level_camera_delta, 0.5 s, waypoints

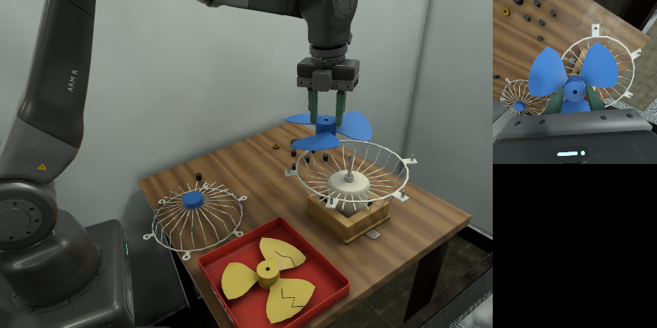R 134 327 643, 0 100 0, 88 0 -48, 43. Camera 571, -6 55 83, 99 11 0

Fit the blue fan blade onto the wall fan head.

R545524456500500500490
